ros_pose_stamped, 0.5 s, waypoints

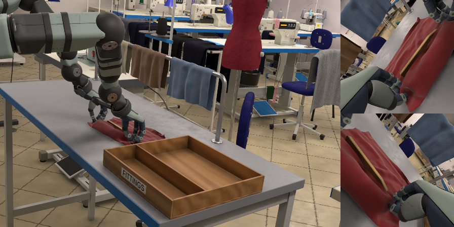R 573 -110 833, 3 1 -100, 100 7 3, 0, tips 13 36 102, 18 47 104, 3 49 104, -11 47 102. L 553 89 838, -1 -1 -100, -100 8 1, 11, tips 13 -28 104, 17 -51 105, 3 -52 105, -10 -51 102. Base. Camera -175 -1245 1354, 59 75 -30, 80 -60 9
right_pose: {position: {x: 0.5734, y: -0.1099, z: 0.8332}, orientation: {x: 0.680, y: 0.733, z: 0.014, w: 0.010}}
right_gripper: {position: 0.0000}
right_thumb: {thumb_x: 0.0133, thumb_y: 0.0359, thumb_z: 0.1019}
right_index: {index_x: 0.0179, index_y: 0.0472, index_z: 0.1039}
right_middle: {middle_x: 0.0031, middle_y: 0.0491, middle_z: 0.1038}
right_ring: {ring_x: -0.0107, ring_y: 0.0470, ring_z: 0.1022}
left_pose: {position: {x: 0.5529, y: 0.0888, z: 0.8377}, orientation: {x: 0.680, y: -0.734, z: 0.000, w: 0.005}}
left_gripper: {position: 0.0106}
left_thumb: {thumb_x: 0.0129, thumb_y: -0.0285, thumb_z: 0.1041}
left_index: {index_x: 0.0175, index_y: -0.0515, index_z: 0.1052}
left_middle: {middle_x: 0.0033, middle_y: -0.0518, middle_z: 0.1054}
left_ring: {ring_x: -0.0104, ring_y: -0.0508, ring_z: 0.1023}
base: {forward: 0.0000, left: 0.0000, turn_left: 0.000}

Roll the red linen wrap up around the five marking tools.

right_pose: {position: {x: 0.5711, y: -0.1102, z: 0.8327}, orientation: {x: 0.680, y: 0.733, z: 0.014, w: 0.011}}
right_gripper: {position: 0.0005}
right_thumb: {thumb_x: 0.0133, thumb_y: 0.0388, thumb_z: 0.1008}
right_index: {index_x: 0.0169, index_y: 0.0443, index_z: 0.1029}
right_middle: {middle_x: 0.0031, middle_y: 0.0474, middle_z: 0.1038}
right_ring: {ring_x: -0.0107, ring_y: 0.0455, ring_z: 0.1022}
left_pose: {position: {x: 0.5528, y: 0.0888, z: 0.8377}, orientation: {x: 0.680, y: -0.734, z: 0.000, w: 0.005}}
left_gripper: {position: 0.0022}
left_thumb: {thumb_x: 0.0129, thumb_y: -0.0314, thumb_z: 0.1037}
left_index: {index_x: 0.0177, index_y: -0.0474, index_z: 0.1046}
left_middle: {middle_x: 0.0033, middle_y: -0.0481, middle_z: 0.1049}
left_ring: {ring_x: -0.0104, ring_y: -0.0462, ring_z: 0.1024}
base: {forward: 0.0001, left: 0.0002, turn_left: 0.000}
